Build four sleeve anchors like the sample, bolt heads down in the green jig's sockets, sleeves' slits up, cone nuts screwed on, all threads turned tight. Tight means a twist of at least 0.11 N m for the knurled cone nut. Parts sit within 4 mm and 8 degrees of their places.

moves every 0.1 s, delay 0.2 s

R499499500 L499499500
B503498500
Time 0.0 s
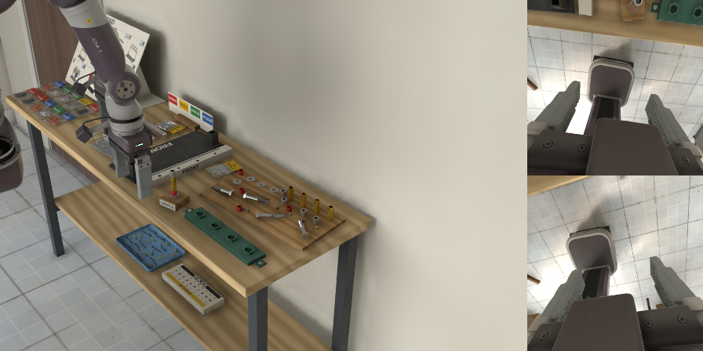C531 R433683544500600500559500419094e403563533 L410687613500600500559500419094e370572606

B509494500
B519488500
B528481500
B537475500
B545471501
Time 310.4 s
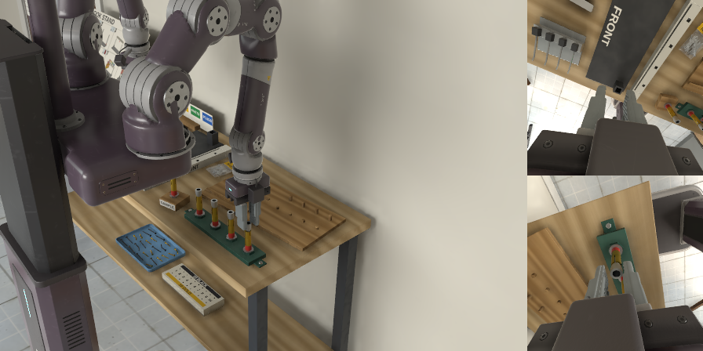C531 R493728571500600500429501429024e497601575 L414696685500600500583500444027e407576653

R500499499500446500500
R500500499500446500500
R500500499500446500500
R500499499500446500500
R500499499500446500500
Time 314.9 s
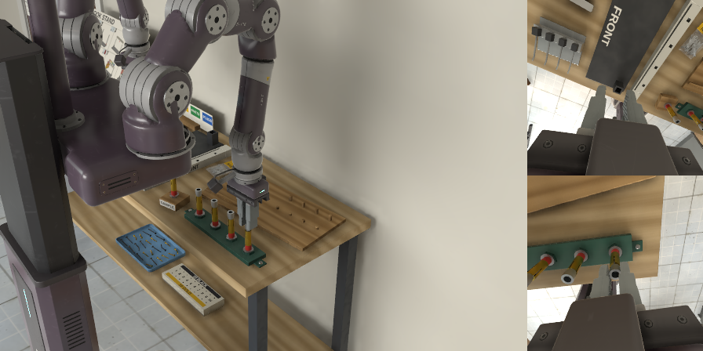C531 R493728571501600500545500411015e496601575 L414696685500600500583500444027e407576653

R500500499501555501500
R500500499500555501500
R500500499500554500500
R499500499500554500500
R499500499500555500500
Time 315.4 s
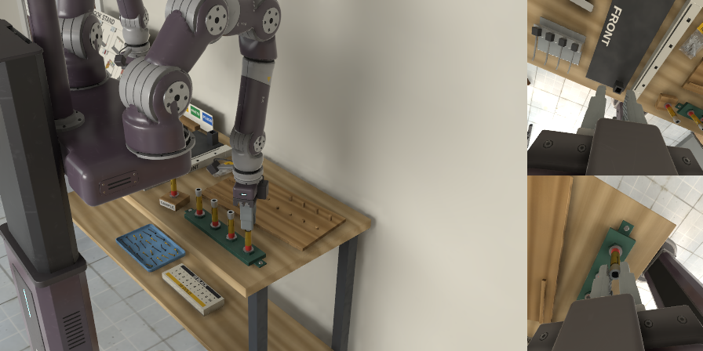C531 R493728571500600500459500409015e496601575 L414696685500600500583500444027e407576653

R500500499500555500500
R500500499500554500500
R500500499501554500500
R500500499501555500500
R500500499500555500500
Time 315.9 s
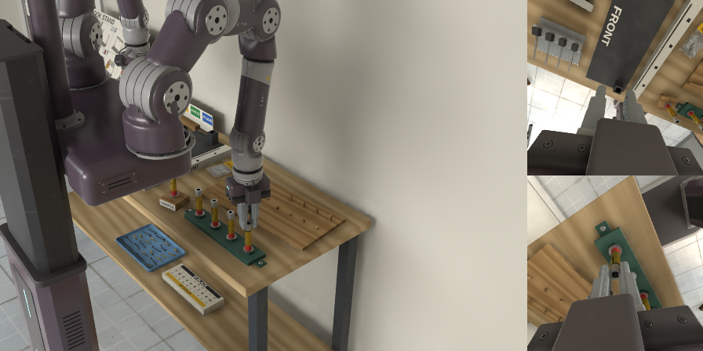C531 R493728571500600500401500483015e496601575 L414696685500600500583500444027e407576653

R499500499500543500500
R499499499500521500500
hold
hold
R500499499501500501510
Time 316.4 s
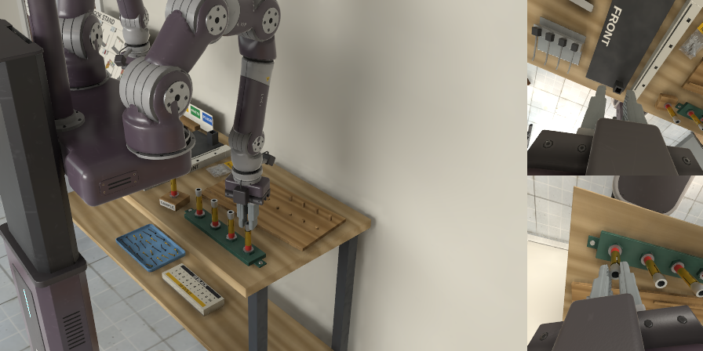C531 R493728571501600500409501541015e496601575 L414696685500600500583500444027e407576653

R500499499501500501509e506501505
Re505501506
R499500499500500500500
R500500499500497500500
R500500499500478500500
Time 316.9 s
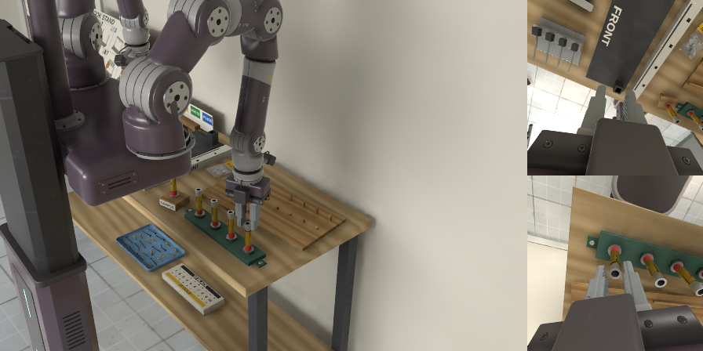C531 R493728571500600501409500541024e497601575 L414696685500600500583500444027e407576653

R500500499500458500500
R499499499500448499500
R500499499501446500500
R500499499500446500500
R500500498500446500500
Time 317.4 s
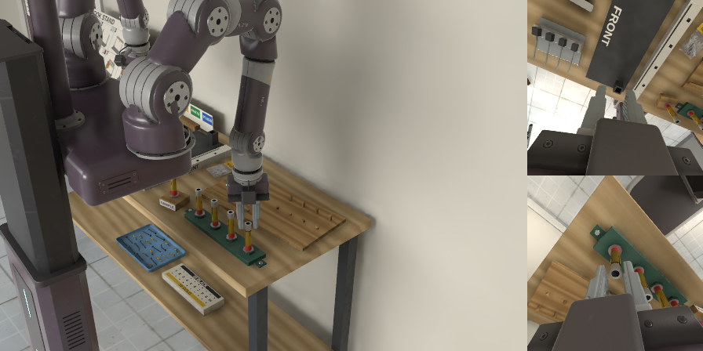C531 R493728571500600501404500473024e497601575 L414696685500600500583500444027e407576653

R499500499500446500500
R500499499501446500500
R500499499501446500500
R500499499500446500500
R500500499500446500500
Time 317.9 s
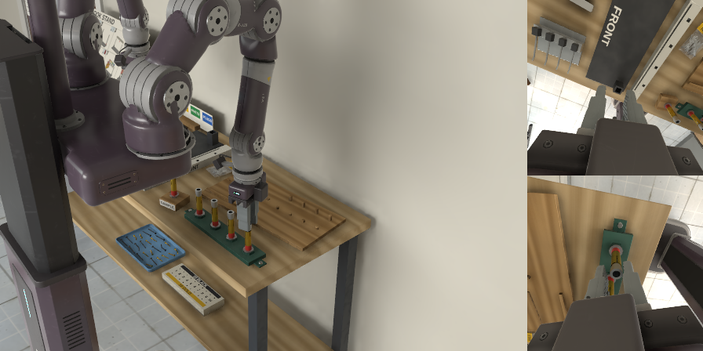C531 R493728571500600501468501405024e497601575 L414696685500600500583500444027e407576653

R500500499500446500500
R499500498500446500500
R499499498500446499500
R500499499501446499500
R500499499500445500500
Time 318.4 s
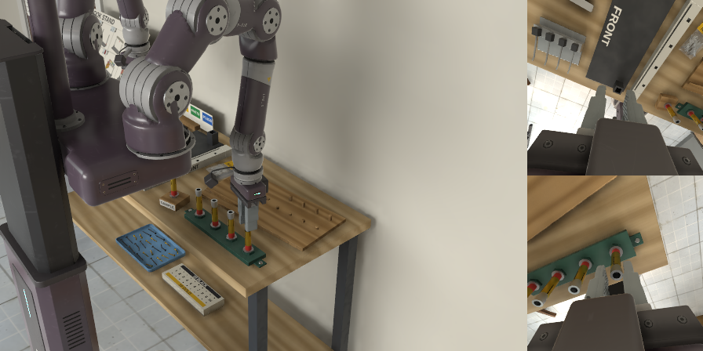C531 R493728571500600500561500421024e496601575 L414696685500600500583500444027e407576653

R500499499500445500500
R500499499500446500500
R500500499500446500500
R500500499500446500500
R500500499501446500500
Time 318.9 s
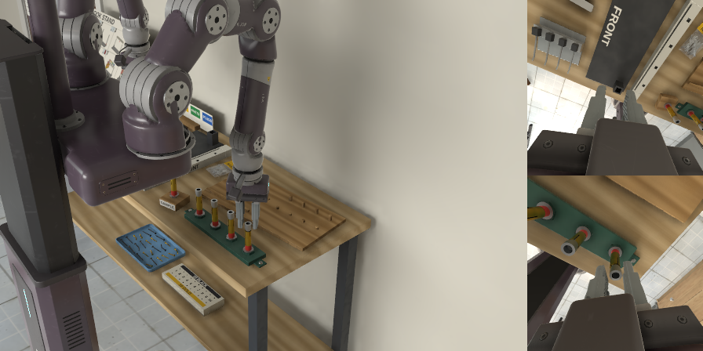C531 R493728571500600500599500517024e496601574 L414696685500600500583500444027e407576653

R500499499501446499500
R500499499500446499500
R499499499500446499500
R499500499500446500500
R500500498500446500500
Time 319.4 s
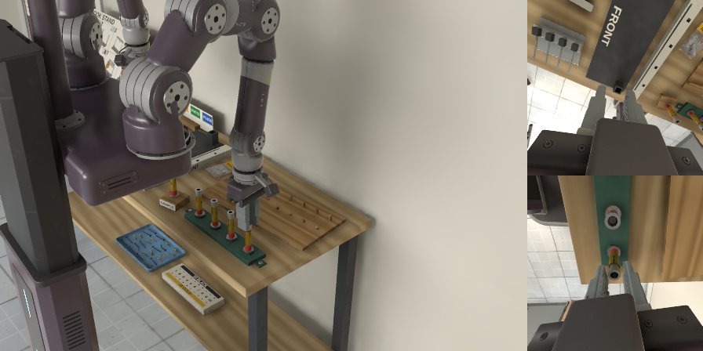C531 R493728571500600501541499591024e496601574 L414696685500600500583500444027e407576653

R500499498500446500500
R500499499501449500500
R500499499501467500500
hold
R500500499500498500500
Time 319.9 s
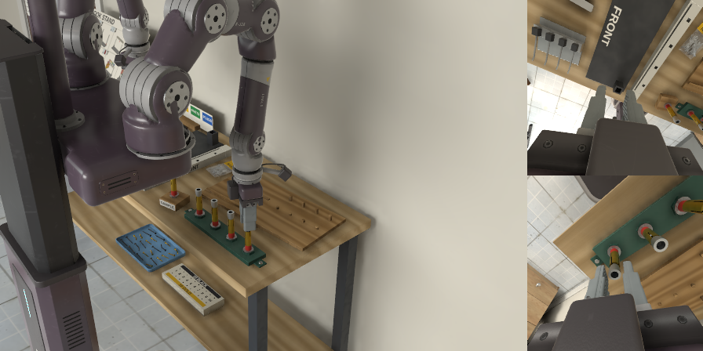C531 R493728571500600501466499594024e496601574 L414696685500600500583500444027e407576653

hold
hold
R500499499500501500476
hold
hold
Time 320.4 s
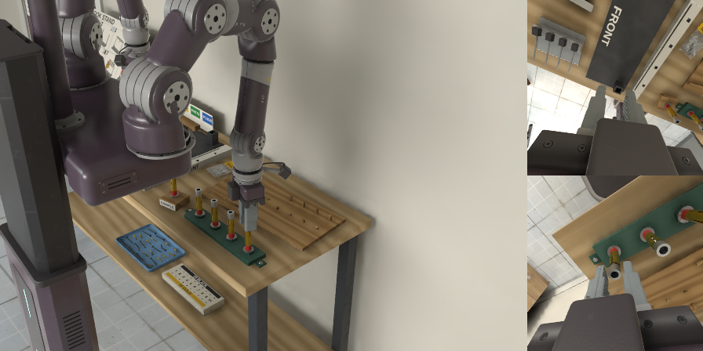C531 R493728571500600500465499594015e496601574 L414696685500600500583500444027e407576653

hold
R500499499500503500500
R500499499500521500500
R500499499500542500500
R499499499500552500500
R499499499500554500500
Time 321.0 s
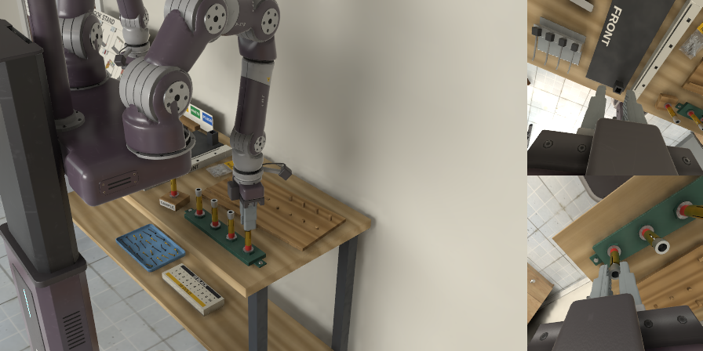C531 R493728571500600500494500600015e496601574 L414696685500600500583500444027e407576653

R499499499500554500500
R500499499500554500500
R500499499500554500500
R500499499500554501500
R499499499500554501500
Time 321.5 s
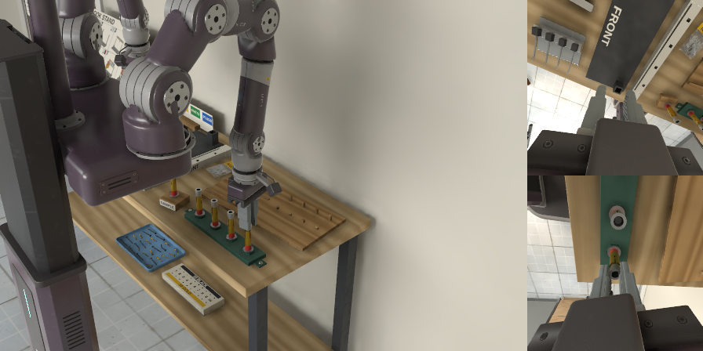C531 R493728571501600500573499568015e496601574 L414696685500600500583500444027e407576653

R499499499500554500500
R499499499500554500500
R499500499501555500500
R500500499501555501500
R500499499501554501500
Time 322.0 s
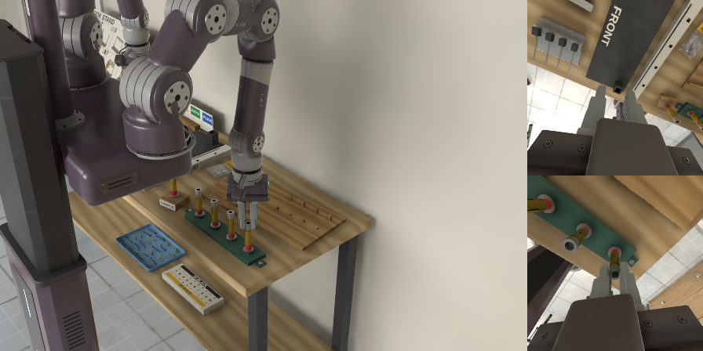C531 R493728571501600500595499467015e495601575 L414696685500600500583500444027e407576653

R500499499500554501500
R499499499500554500500
R499499499500554500500
R499499499501554501500
R500499499501554501500
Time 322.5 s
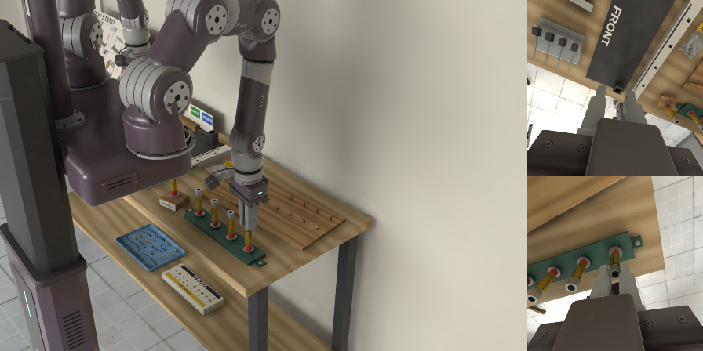C531 R493728571501600500535500406015e496601575 L414696685500600500583500444027e407576653

R500499499501554500500
R500500499500555500500
R500500499500555500500
R500499499500554500500
R499499499500554500500
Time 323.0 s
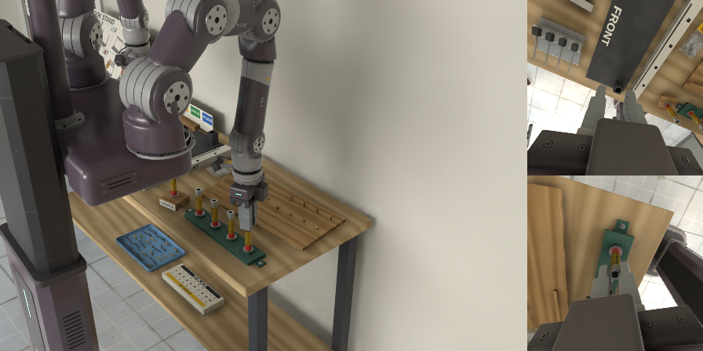C531 R493728571500600500441500419015e496601575 L414696685500600500583500444027e407576653

R499499499501554500500
R499499499501554500500
R500499499500554501500
R500499499500551501500
R500499499500533500500
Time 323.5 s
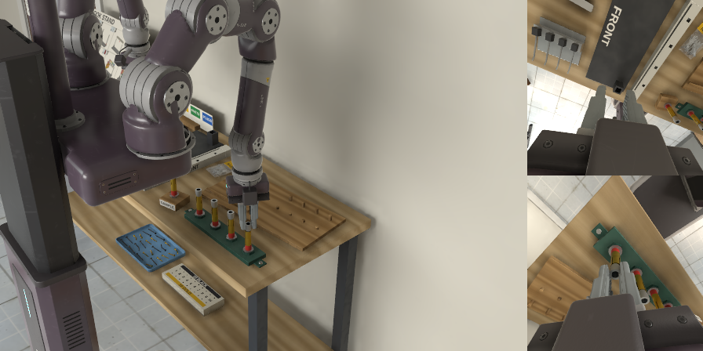C531 R493728571501600501400501503015e496601575 L414696685500600500583500444027e407576653

hold
R499499499500502500500
hold
hold
R500499499501500501510
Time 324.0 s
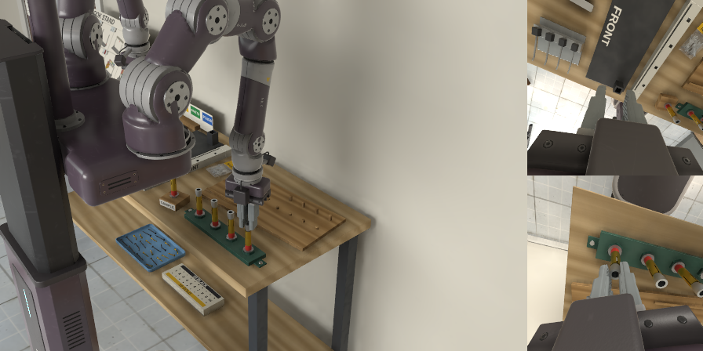C531 R493728571501600500409501541015e496601575 L414696685500600500583500444027e407576653

R500499499501500501509
R500500499500500500500
R499500499
R499499499500496500500
R500499499500478500500
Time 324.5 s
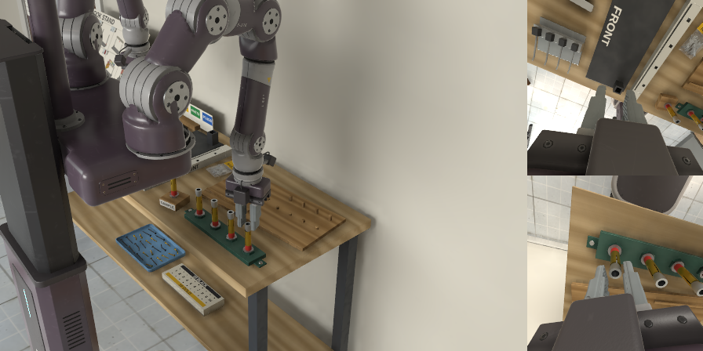C531 R493728571500600500409500542024e496602575 L414696685500600500583500444027e407576653

R500500499500458500500
R500500499501448500500
R500499498501446500500
R500499498500446500500
R500499499500446500500
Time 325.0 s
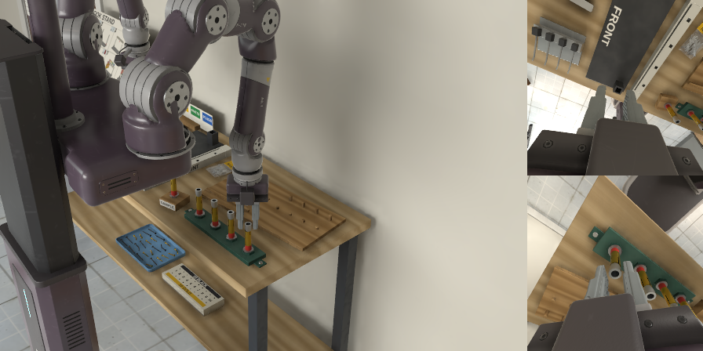C531 R493728571500600501401500483024e496601574 L414696685500600500583500444027e407576653

R500500499500446500500
R500500499500446500500
R499499499500446500500
R499499499501446500500
R500499499501446500500
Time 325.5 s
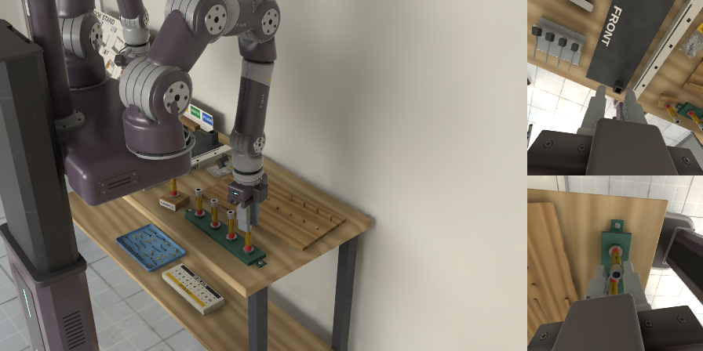C531 R493728571500600500468500405024e496601574 L414696685500600500583500444027e407576653

R500500499500446500500
R500500499500446499500
R500499499500446499500
R500499499500446500500
R500499499500446500500
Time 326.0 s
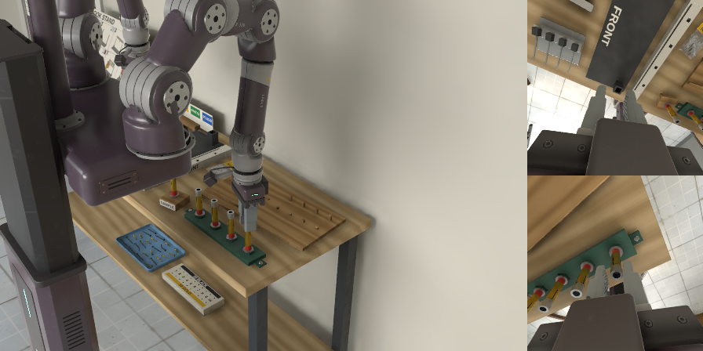C531 R493728571500600501553500415024e495601574 L414696685500600500583500444027e407576653

R500500499500446500500
R500499499500445500500
R499499498500445500500
R499499498501446500500
R500500498501446500500e501501501
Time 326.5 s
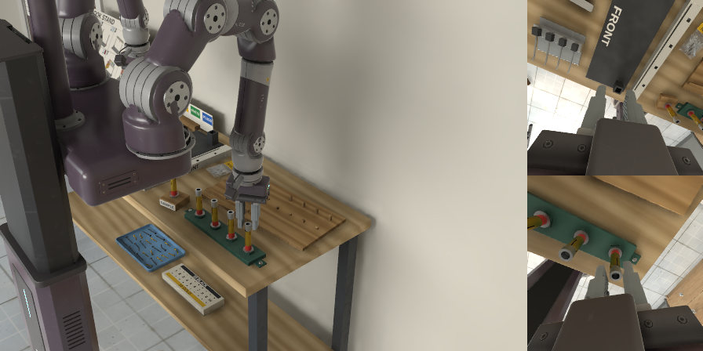C531 R493728571500600500600500498024e495601573 L414696685500600500583500444027e407576653

R500500499500446499500
R500500499500446499500
R500499499500446500500
R500499499500446500500
R500499499500446500500
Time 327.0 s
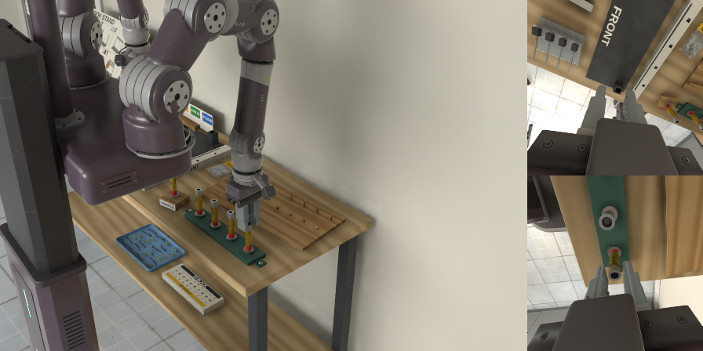C531 R493728571500600500550500587024e495601573 L414696685500600500583500444027e407576653

R499500499501446500500
R500500499501449500500
R500499499500468499500
R500499499500488499500
R499499499500498500500
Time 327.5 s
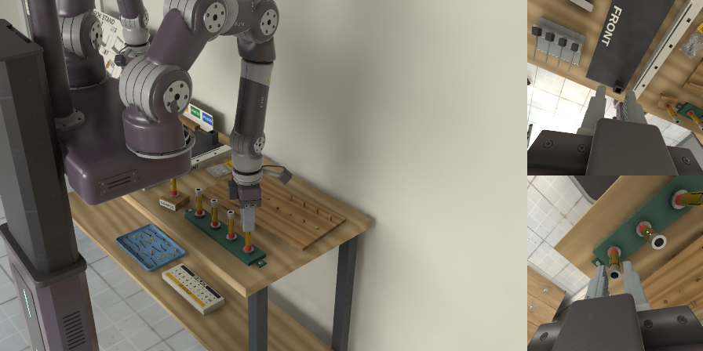C531 R493728571500600500467500594024e495601573 L414696685500600500583500444027e407576653

hold
hold
R500500498500500500476
hold
hold
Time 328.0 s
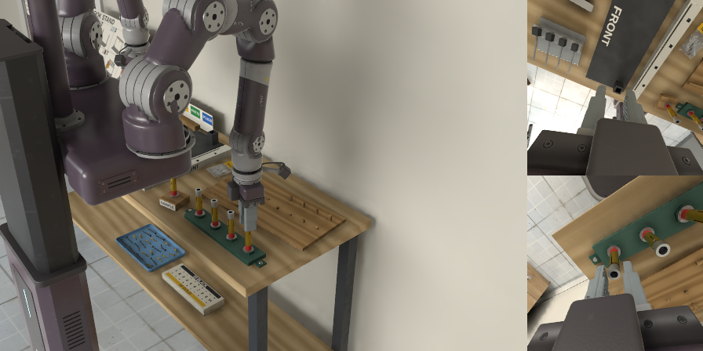C531 R493728571500600500465500594017e495601573 L414696685500600500583500444027e407576653

hold
R500500499501504500500
R500500499500523500500
R500500499500543500500
R500500499500553500500
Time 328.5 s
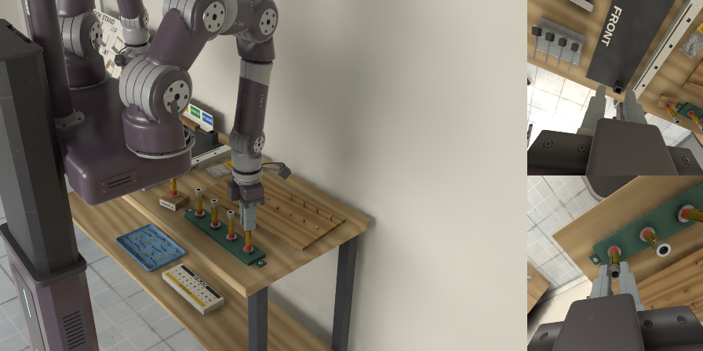C531 R493728571500600501470499595015e495601573 L414696685500600500583500444027e407576653

R500500499500555500500
R499500499500556501500
R499500499500556501500
R500500499500556500500
R500500499500556500500
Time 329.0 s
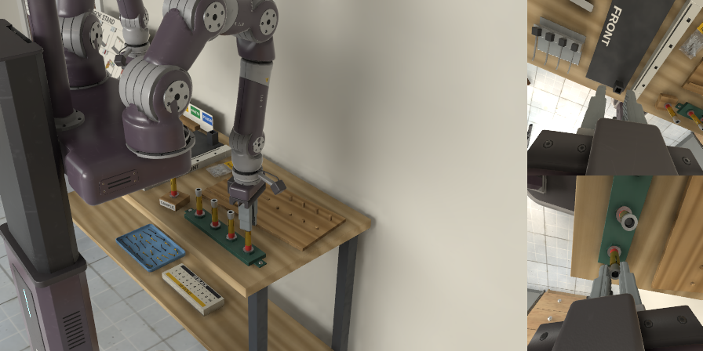C531 R493728571500600500561499579015e495601573 L414696685500600500583500444027e407576653

R500500499500556500500
R500500499500556501500
R500500499500556501500
R500500499500557500500
R499500499500556500500
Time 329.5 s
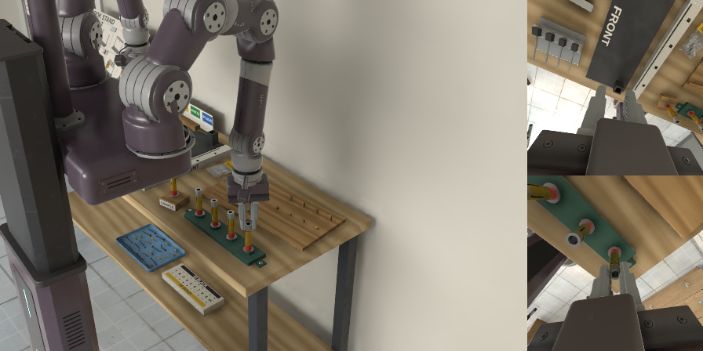C531 R493728571500600500599500490015e495601573 L414696685500600500583500444027e407576653

R499500499501556500500
R499500499501556500500
R500500499501556501500
R500500499501556501500
R500500499501554501500
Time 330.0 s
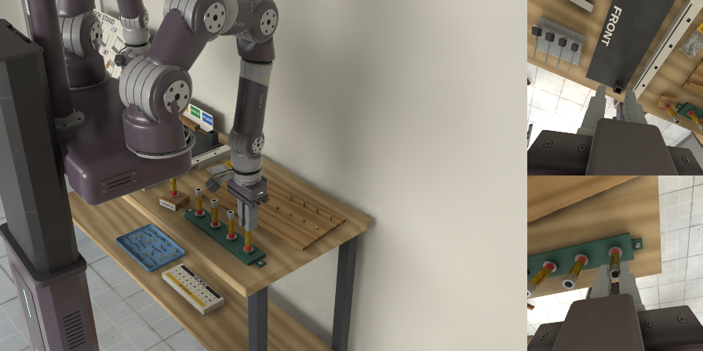C531 R493728571501600500544500410015e495602574 L414696685500600500583500444027e407576653

R500500500500541500500
R500500500500528500500
R499500499501521500500
R500500499501520500500
R500499499500519500500
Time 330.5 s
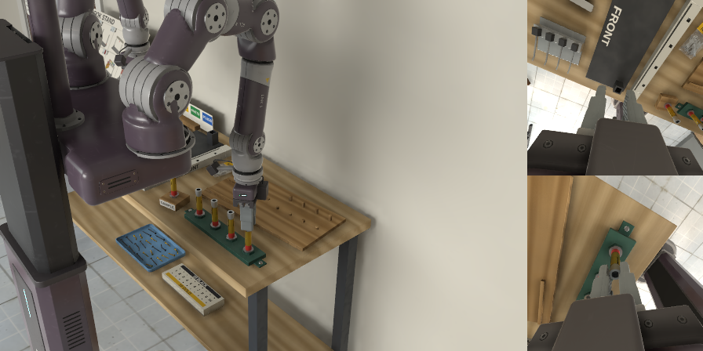C531 R493728571500600500467500406015e495602574 L414696685500600500583500444027e407576653

R500499499500519500500
R500500499500519500500
R500500499501520500500
R500500499501520500500
R500500499500518500500
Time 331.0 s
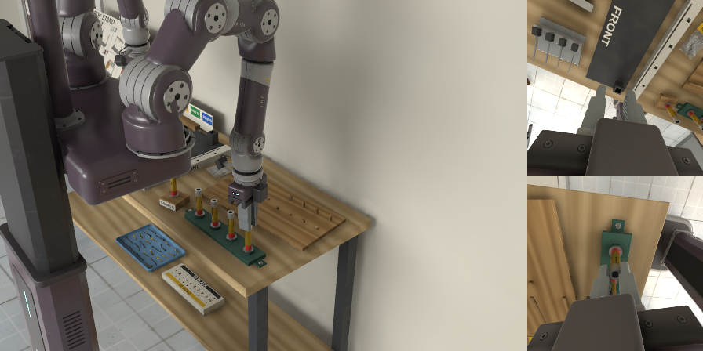C531 R493728571500600500439500420015e496602574 L414696685500600500583500444027e407576653

R500500499500514500500
R500499499500498500500
hold
hold
hold
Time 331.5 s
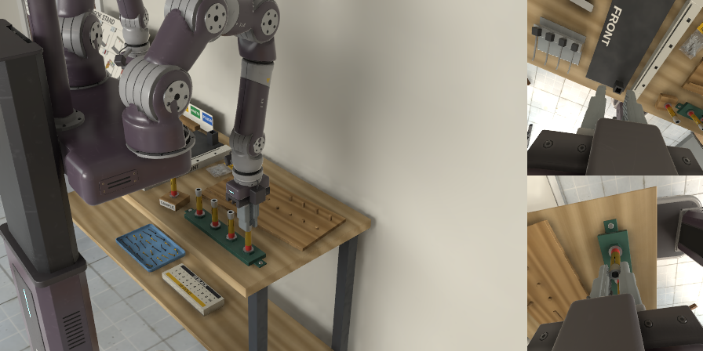C531 R493728571500600500428500431015e496602574 L414696685500600500583500444027e407576653

hold
R500500499501500500525
hold
hold
hold
R499498499
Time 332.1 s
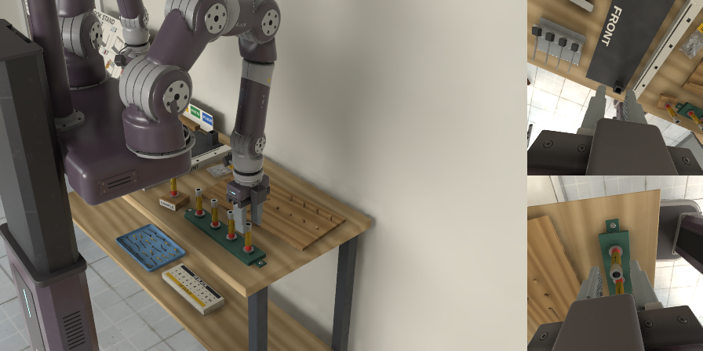C531 R493728571500600501428501431040e496602573 L414696685500600500583500444027e407576653

R499490499
R500479499
R500465499
R500453498
R500447498499500500500
R500448498
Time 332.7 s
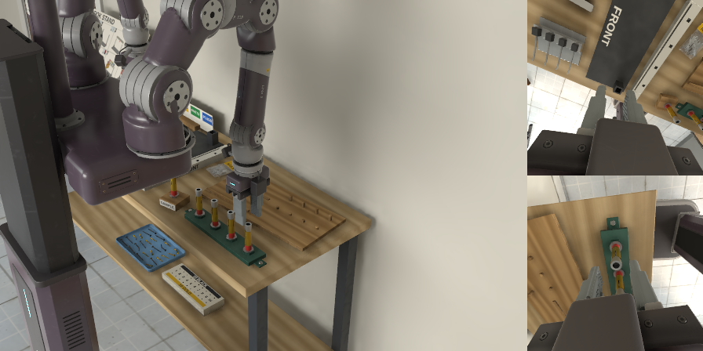C531 R493715571500600501428501430040e493588570 L414696685500600500583500444027e407576653

R499458499
R500470499
R500484498
hold
hold
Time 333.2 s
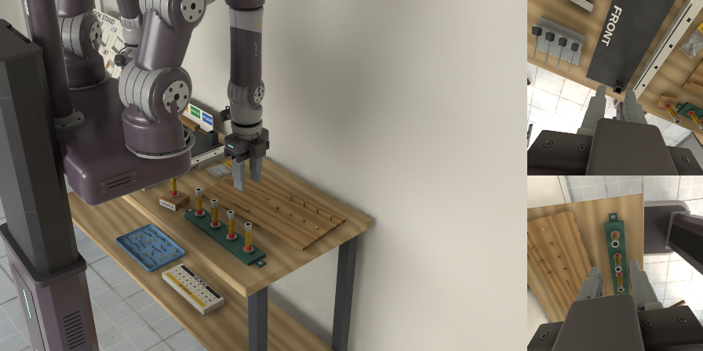C531 R493696571501600501428501431040e487570563 L414696685500600500583500444027e408576653

hold
hold
hold
hold
hold
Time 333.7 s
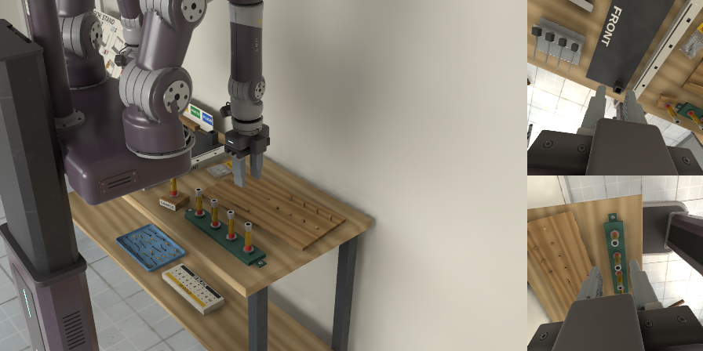C531 R493696570500600500428500431040e487570564 L414696685500600500583500444027e408576653

hold
hold
hold
hold
hold
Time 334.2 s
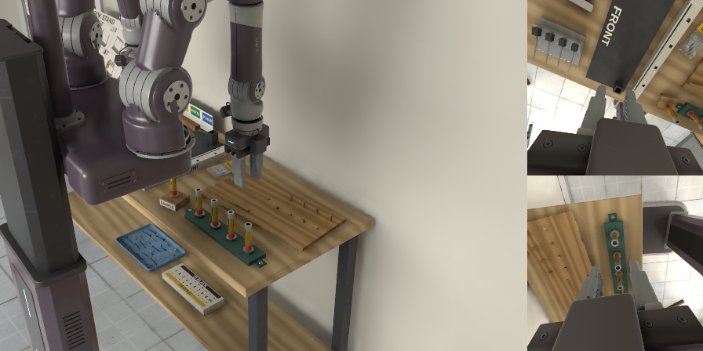C531 R493696570500600500428500431040e487570564 L414696685500600500583500444027e408576653

done
